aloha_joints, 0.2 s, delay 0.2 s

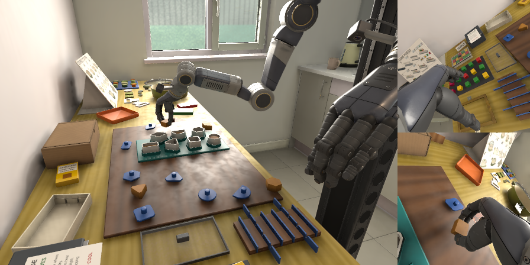R joints 29 23 -12 83 -23 -80 48, 500 -439 913, 0 0 -100, 40 -91 0, 29, tips 15 24 124, 24 67 125, 7 69 125, -10 41 64, -21 39 58. L joints 71 48 -61 123 43 -98 21, 432 285 1098, 0 0 -100, -100 0 0, 96, tips 15 12 123, 21 -106 124, 4 -106 125, -13 -107 122, -28 -104 102. Torso joints 687. Base. Camera 745 477 1278, -36 -84 -41, -92 40 -1
[1.239, 0.836, -1.060, 2.141, 0.758, -1.710, 0.370, 1.00, 0.015, 0.012, 0.123, 0.021, -0.106, 0.124, 0.004, -0.106, 0.125, -0.013, -0.107, 0.122, -0.028, -0.104, 0.102, 0.508, 0.402, -0.217, 1.442, -0.401, -1.401, 0.845, 0.30, 0.015, 0.024, 0.124, 0.024, 0.067, 0.125, 0.007, 0.069, 0.125, -0.010, 0.041, 0.064, -0.021, 0.039, 0.058, 0.687, 0.000, 0.000, 0.000]

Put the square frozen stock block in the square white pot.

[1.239, 0.836, -1.060, 2.141, 0.758, -1.710, 0.370, 1.00, 0.015, 0.012, 0.123, 0.021, -0.106, 0.124, 0.004, -0.106, 0.125, -0.013, -0.107, 0.122, -0.028, -0.104, 0.102, 0.493, 0.334, -0.250, 1.701, -0.296, -1.492, 0.589, 0.14, 0.016, 0.037, 0.122, 0.023, 0.060, 0.124, 0.006, 0.064, 0.123, -0.010, 0.040, 0.060, -0.021, 0.040, 0.054, 0.687, 0.000, 0.000, 0.000]
